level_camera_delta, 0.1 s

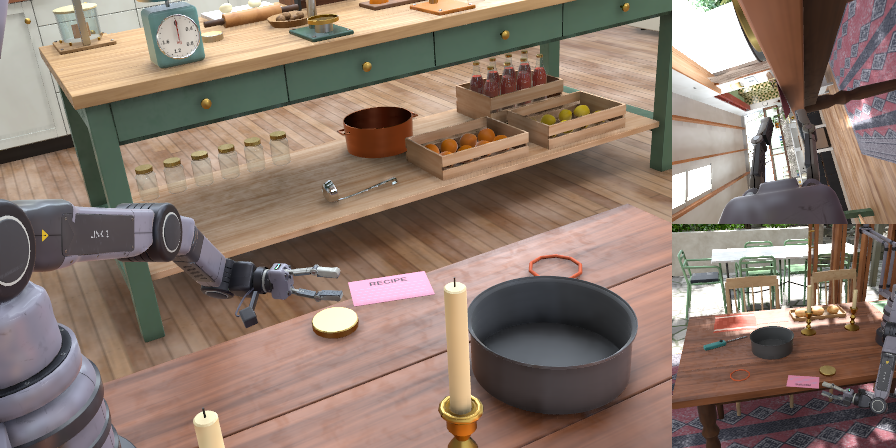R -77 632 1103, 96 0 -29, 0 100 0, 30. Camera 1394, -5 43 90, 99 11 0

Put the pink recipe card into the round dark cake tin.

R507500498500500500501
